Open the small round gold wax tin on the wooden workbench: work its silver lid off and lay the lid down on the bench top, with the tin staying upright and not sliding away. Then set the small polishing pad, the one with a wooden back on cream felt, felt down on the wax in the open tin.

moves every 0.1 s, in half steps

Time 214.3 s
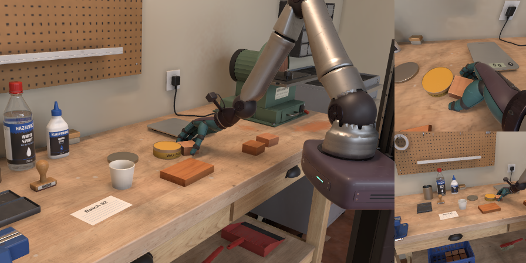C518 R498616575446581476455496589083t515497624i521596625m504596625r488597621l472597606e576497557

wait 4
R500500497
Rr499500501
hold
hold
hold
Rt500506500i500493500m500495500r500496500l500496502
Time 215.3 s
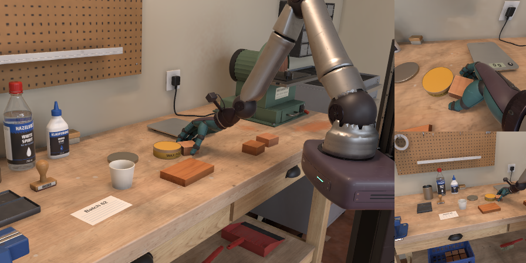C518 R498616575446581476455496589083t515497624i521596625m504596625r488597622l472597606e576497556

hold
Rt500506500i500493500m500495500l500496502
R501500499t500505500i500493500m500495500r500495500l500496502
Rt500505500i500493500m500495500l500495501
Rt500505500i500494500m500495500r499495500l500495501
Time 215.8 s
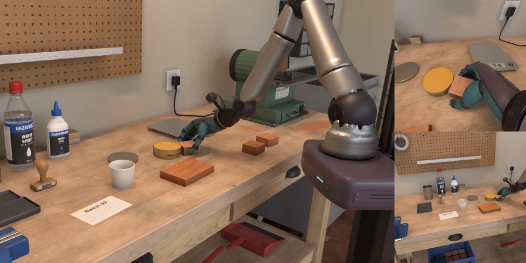C518 R498616575446581476455496589064t515506624i520584625m504588625r488593621l472590609e576497557

Rt500505500i501494500m500495500r499495500l500494500
Rt500505500m500495500r499495500l500495500
Rt500505500i500495500m500495500r499495500l500495500
Rt500499500i500500501m500495500r499494500l500495500
Rt500499500i500501500m500495500l500495500
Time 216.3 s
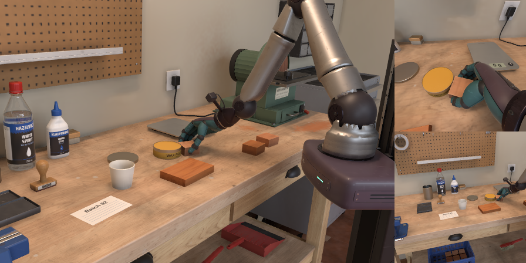C518 R498616575446581476455496589054t515510624i521579625m504580625r488589621l473581609e576497557

Rm500495500r500494500l500495500
Rt500506500i500497500m500499500r500487501
Rt501515499i500493499m500499499
Rt501524497i499489499m500496499r499492501
Rt501523496i499489498m500493498r499498500
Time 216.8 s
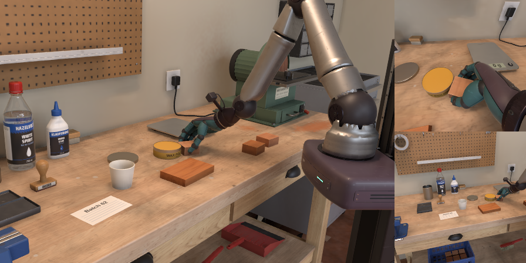C518 R498615575446581476455496589051t515512624i521579625m504579625r488579622l473576609e576497557

R504488498t501523496i499486498m500491498r499500499l500498500
R510466501i500486498
R519440503497504500500
R531418504499508501500
R544422497500518500500
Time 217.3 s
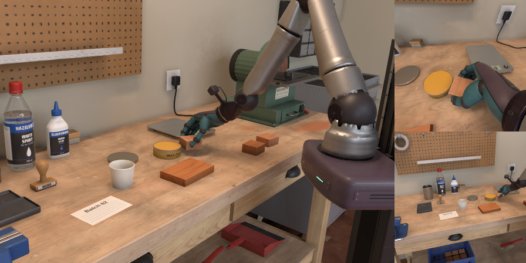C518 R500609575446581476456497590050t515513624i521579625m504579625r487580621l472575609e581492552

R556444486500530500500
R563470476500540500500
R567488472500546500500
R570494472500550500500
R572496472500552500500
